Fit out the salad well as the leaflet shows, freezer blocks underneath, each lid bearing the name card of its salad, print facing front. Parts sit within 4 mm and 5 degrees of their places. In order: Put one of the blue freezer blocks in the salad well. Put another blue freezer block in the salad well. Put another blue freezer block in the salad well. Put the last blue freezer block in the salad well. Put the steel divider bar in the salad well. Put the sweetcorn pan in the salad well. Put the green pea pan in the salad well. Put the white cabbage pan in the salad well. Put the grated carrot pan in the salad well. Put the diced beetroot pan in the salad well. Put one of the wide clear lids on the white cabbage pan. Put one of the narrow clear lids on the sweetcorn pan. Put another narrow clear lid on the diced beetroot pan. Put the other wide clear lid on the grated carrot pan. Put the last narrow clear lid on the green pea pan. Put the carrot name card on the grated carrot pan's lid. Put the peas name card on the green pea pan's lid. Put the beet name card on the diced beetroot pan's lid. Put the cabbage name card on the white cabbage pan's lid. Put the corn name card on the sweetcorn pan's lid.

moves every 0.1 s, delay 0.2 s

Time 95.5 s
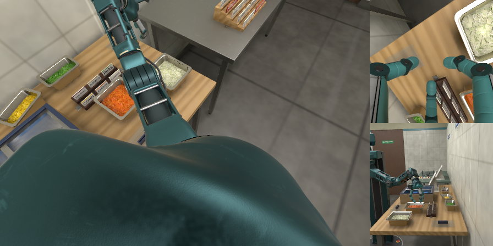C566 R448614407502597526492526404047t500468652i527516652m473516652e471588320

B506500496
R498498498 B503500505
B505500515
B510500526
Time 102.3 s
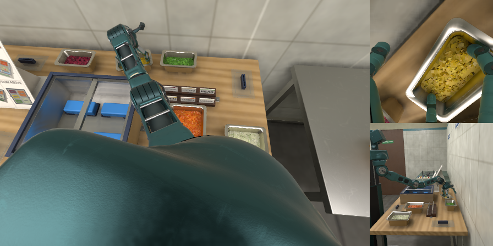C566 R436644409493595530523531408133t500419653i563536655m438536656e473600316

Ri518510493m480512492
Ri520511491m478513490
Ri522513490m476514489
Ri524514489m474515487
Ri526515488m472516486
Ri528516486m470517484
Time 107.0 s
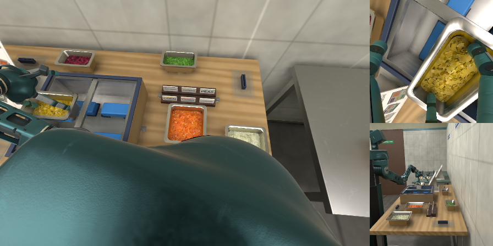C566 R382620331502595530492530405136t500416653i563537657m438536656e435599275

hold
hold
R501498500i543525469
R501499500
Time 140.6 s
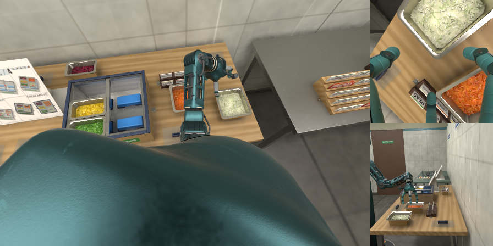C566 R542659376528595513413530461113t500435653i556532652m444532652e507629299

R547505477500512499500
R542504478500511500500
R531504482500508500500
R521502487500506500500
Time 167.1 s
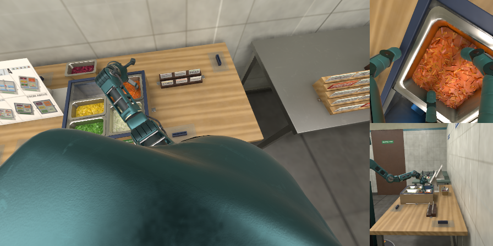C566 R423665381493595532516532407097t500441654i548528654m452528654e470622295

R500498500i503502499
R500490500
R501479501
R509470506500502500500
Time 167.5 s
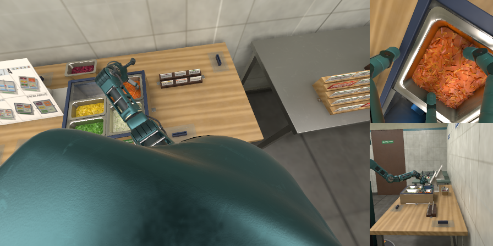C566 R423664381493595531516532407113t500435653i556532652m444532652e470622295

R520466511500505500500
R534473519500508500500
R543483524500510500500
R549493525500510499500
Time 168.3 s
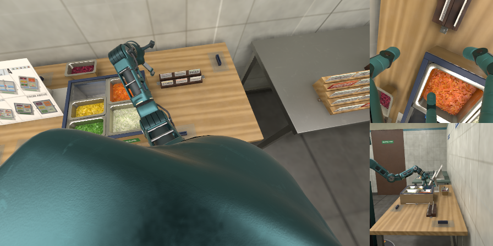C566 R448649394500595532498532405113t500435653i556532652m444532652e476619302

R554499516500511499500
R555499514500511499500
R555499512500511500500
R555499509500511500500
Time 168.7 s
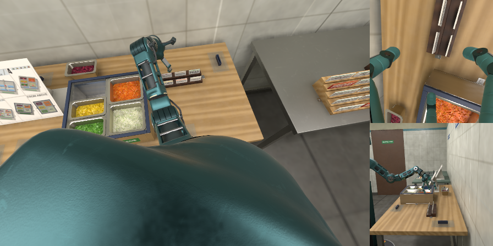C566 R470649401505595532483532407113t500435653i556532652m444532652e484619306

R556499507500511500500
R556499505500511499500
R557499504500511499500
R556500502500510499500
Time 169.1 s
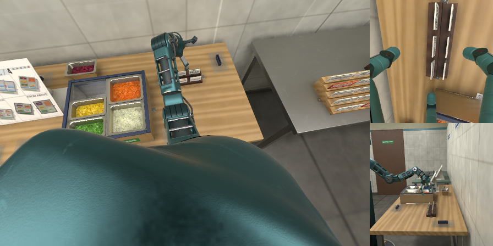C566 R493649405509595530469532410113t500435653i556532652m444532652e493618309

R557500500500510500500
R557499497500511500500
R556499495500511500500
R555499493500511499500
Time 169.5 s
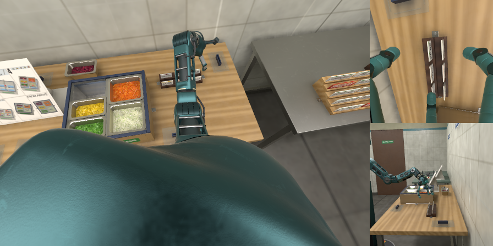C566 R517649406514595529456532416113t500435653i556532652m444532652e502618311

R555499491500511499500
R555499489500511500500
R555500487499511500500
R555500485499511500500
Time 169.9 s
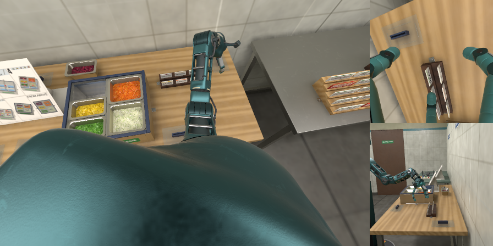C566 R539648402518595526444532424113t500435653i556532652m444532652e511618311

R554499483500511500500
R553499481500511500500
R552499480500510499500
R548499480500510499500
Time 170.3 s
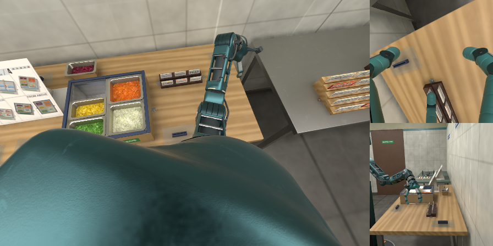C566 R562648396521595522432531433113t500435653i556532652m444532652e521617310

R542499481500509500500
R531499484500507500500
R520500489500504500500
R510500494
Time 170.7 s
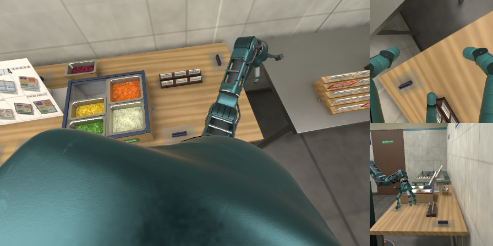C566 R581648388524595519424531443113t500435653i556532652m444532652e529616308

R503500498499501499500
hold
R499500501500500500500
hold
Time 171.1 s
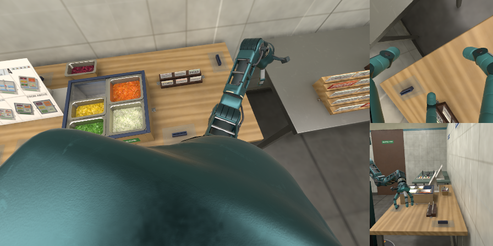C566 R584648386525595518423531445113t500435653i556532652m444532652e531616307

hold
B499500501
B495500507
B486500520
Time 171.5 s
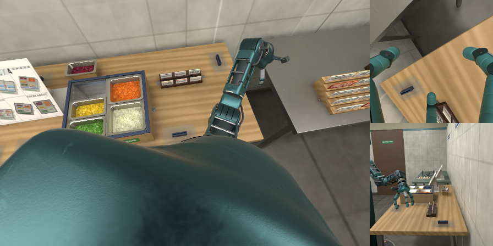C566 R584648386525595518423531445113t500435653i556532652m444532652e531616307

B474499535
R496497498 B463498549
R495496497 B455498559
B449497567
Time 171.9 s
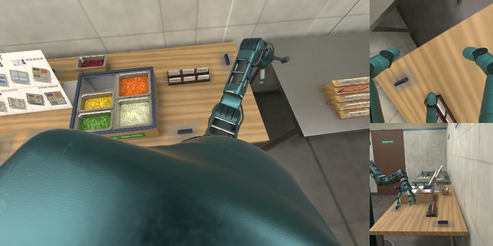C566 R584649385525595518423530444113t500435653i556532652m444532652e532616307

B444497574
R500500500 B442496578
B442496578
B445496575
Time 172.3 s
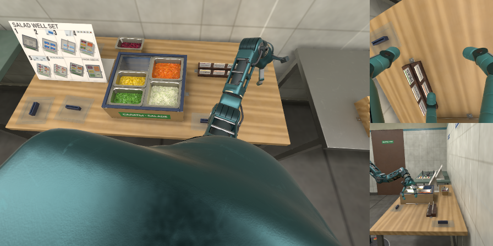C566 R584648386525595518423531445113t500435653i556532652m444532652e535616309

B450497567
B457497558
B466498546
R504502501 B475499533
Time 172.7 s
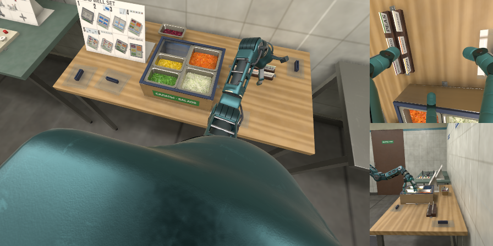C566 R584647386525595518423531445113t500435653i556532652m444532652e535616309

B486499517
R503502501 B497500508
R503502501 B508500507
B519500514
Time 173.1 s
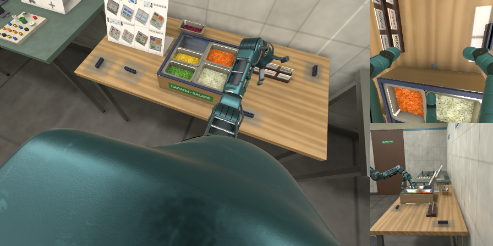C566 R584647386525595519423531445113t500435653i556532652m444532652e532616308

B529500523
R500502503 B538501531
R499502503 B545501537
B553502541
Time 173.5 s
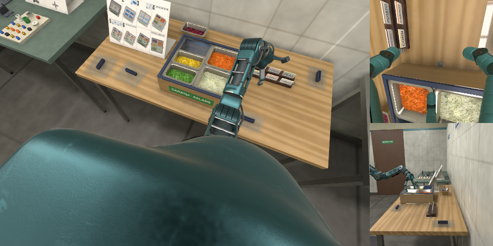C566 R585648386525595519423531445113t500435653i556532652m444532652e531616306

B560502545
R500501502 B565503549
B569503552
B572504554
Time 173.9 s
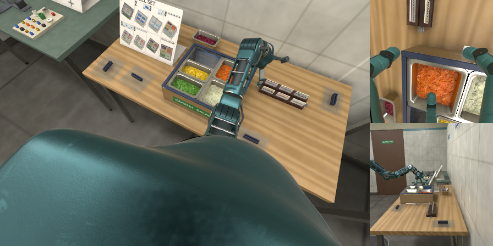C566 R584648386525595519423531445113t500435653i556532652m444532652e531616304

R499500501 B574504554
B574504554
B573504552
B571504551
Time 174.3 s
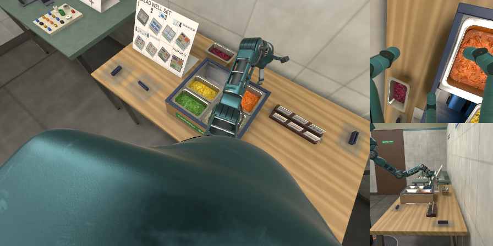C566 R584648386525595518423531445113t500435653i556532652m444532652e530616303

B567504548
B562503543
B556503538
B548502533
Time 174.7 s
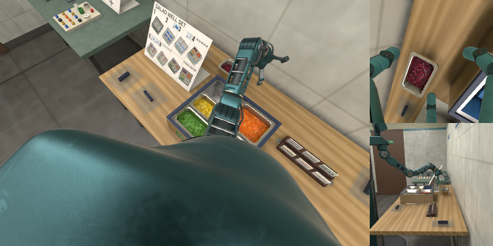C566 R584648386525595518423531445113t500435653i556532652m444532652e530616303

R500499498 B540502528
B531501520
B522501514
R500498497 B512501507
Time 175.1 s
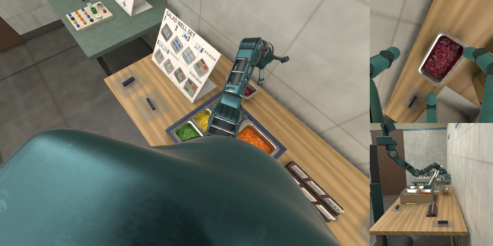C566 R584648386525595518423531444113t500435653i556532652m444532652e531616305

hold
hold
hold
hold
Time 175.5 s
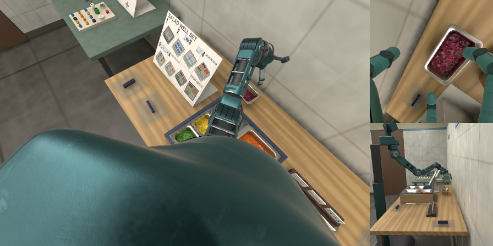C566 R584648386525595518423531445113t500435653i556532652m444532652e531616307

hold
hold
hold
hold
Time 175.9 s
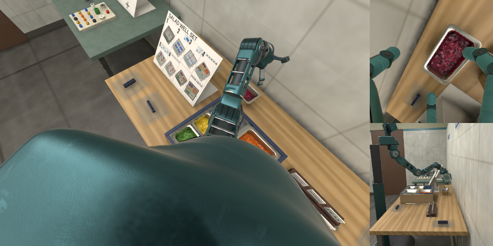C566 R584648386525595518423531445113t500435653i556532652m444532652e531616307

R504506502 B500500500
R507514506
R507525506
R504531504500501500500
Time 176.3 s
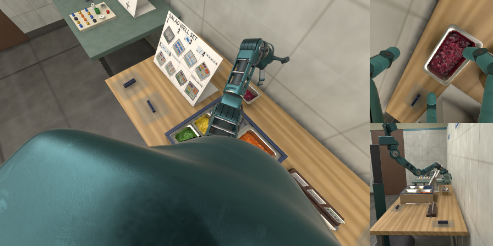C566 R586649387525595518423531445113t500435653i556532652m444532652e532616308

R502528501
R501519500
R500510500
hold
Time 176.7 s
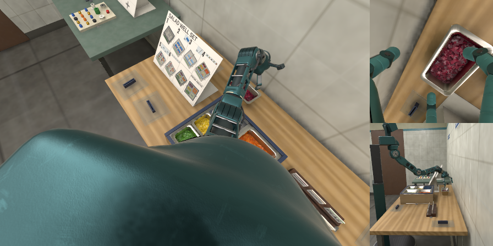C566 R587660388525595518422531445113t500435653i556532652m444532652e532615308

hold
hold
R499507499
R499515499
R499524499
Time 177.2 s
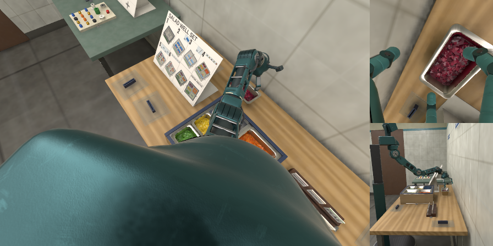C566 R587662388525595518422531445113t500435653i556532652m444532652e532615307

R499528500500500499500
R499528500
R499524500
R500517500
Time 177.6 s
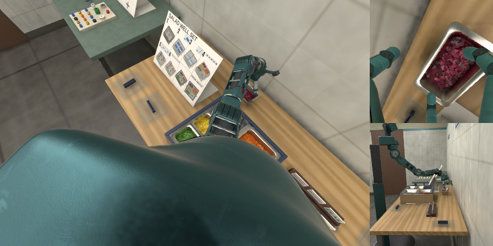C566 R587671388525595518422531445113t500435653i556532652m444532652e532616308

R500512500
R500506500
hold
hold
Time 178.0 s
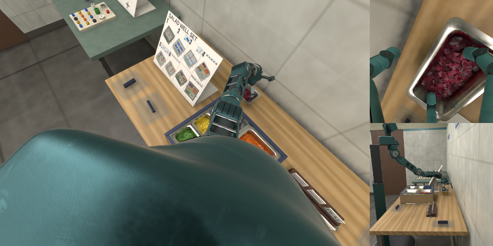C566 R587678388526595518422531445113t500435653i556532652m444532652e532614309

hold
Rt500498500i502501500m499501500
Rt500493500i506504500m494504500
Rt500488500i511506500m489506500
Rt500485500i514508500m486508500
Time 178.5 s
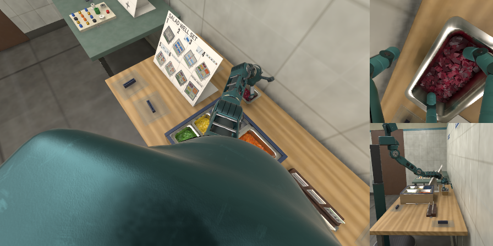C566 R587679388526595518423532445114t500434653i557533652m443533652e532614309

R500500500t500486500i512507500m485508499
Ri513508498m485509497
Ri515509496m482510495
Ri517510494m480511493
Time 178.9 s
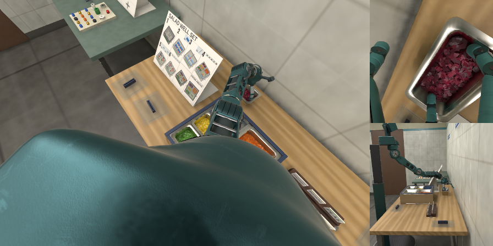C566 R587679388526595518423532445135t500416653i562536656m438536656e532614309

Rt500501500i519511492m479512491
Ri521512491m477514490
Ri523514489m475515488
Ri525515488m473516486
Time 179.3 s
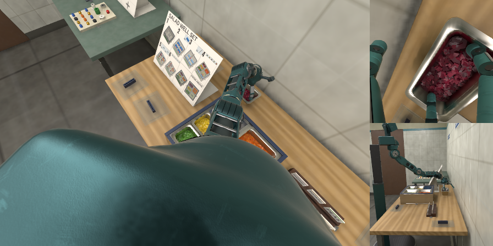C566 R587678388526595518422531445136t500415653i562536657m438536657e532614309

Ri527516486m471517483
Ri529517485m469518481
Ri531518483m467519478
R500501500i533519481m466520476
R500495500i535520480m467519476
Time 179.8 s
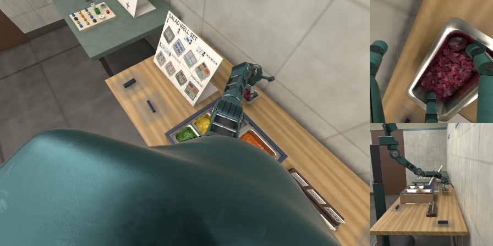C566 R587678388525595518422531445135t500416653i562536657m438536659e533614309

R500486500i536521478m469518478
R500473501i538522476m469518480
R499464498i538522475m467519482
R495458492i539522474m464521481
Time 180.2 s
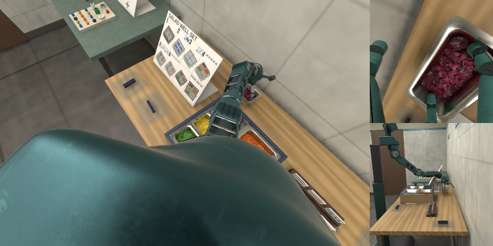C566 R586675387526595518422531445135t500416653i564537656m439535654e532615307

R491454487i540523472m462522480
R485454480i541524471m459523478
R481456473m457525476
R476464464499499501500m456526474
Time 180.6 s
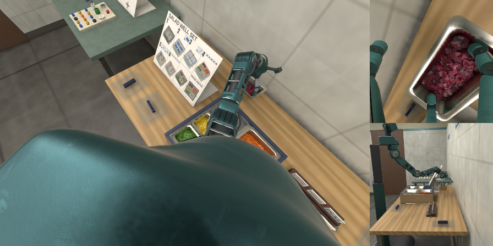C566 R584659384526595518423532445136t500416653i565537656m440535654e530620304

R474471459m454527472
R472478456m454526471
R472482454m455526470
R472486453
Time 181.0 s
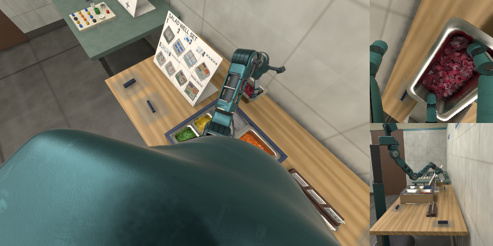C566 R574645369526595519423532445136t500416653i563537657m438536656e525627297

R473488453
R476492456i542524470
R480496460499500501500
R485505469
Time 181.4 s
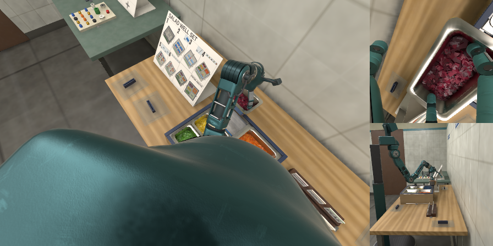C566 R563640351526595519423532444136t500416653i563536657m438536656e519635286

R489512478
R493515488
R497512494i544526470
R499507498i545526469
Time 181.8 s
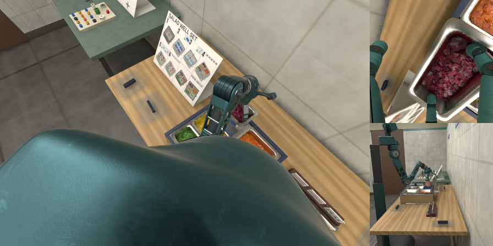C566 R557643339525595519423531444136t500416653i562536656m437537655e515640276

hold
hold
hold
R500506500501500499500
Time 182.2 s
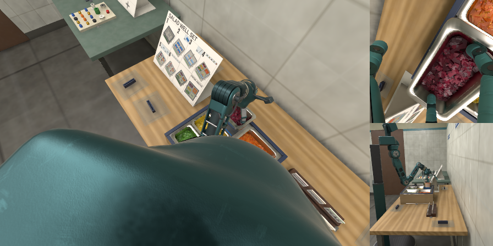C566 R557645338525595518423531444136t500416653i562536656m437536655e514641272

R500514499503500499500
R499523499
R499526499
R500523500
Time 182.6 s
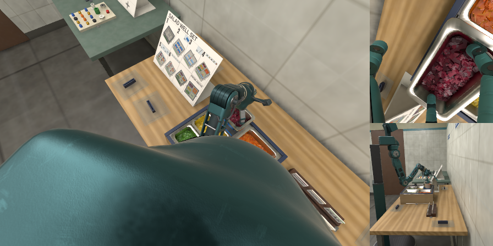C566 R557649338526594521423533445136t500416653i562536656m437536655e513642269

R500517499500500500500
R500508499
hold
hold
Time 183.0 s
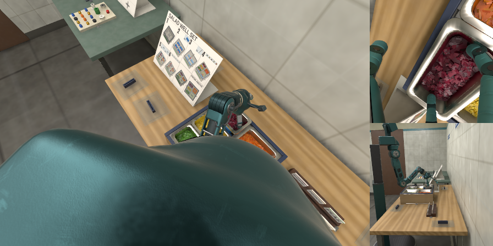C566 R557658338526594521423534445136t500416653i562536656m437536655e511644263

hold
hold
R499502500500500500500
R499505499
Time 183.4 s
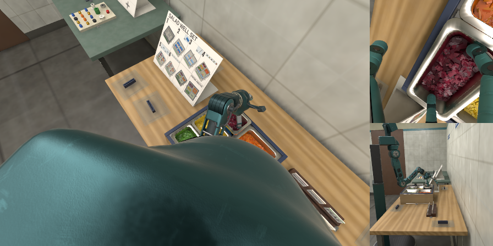C566 R557658338526594521423534445136t500416653i562536656m437536655e510644262

R499507499
R499507499500501500500
R499506499
R500505500
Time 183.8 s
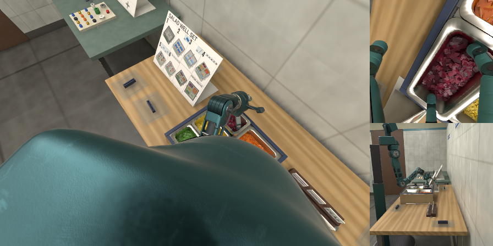C566 R557661338527594521424534445136t500416653i563536656m438536655e510644261

R500502501
R500501502i543525469
R500501502
R500502501
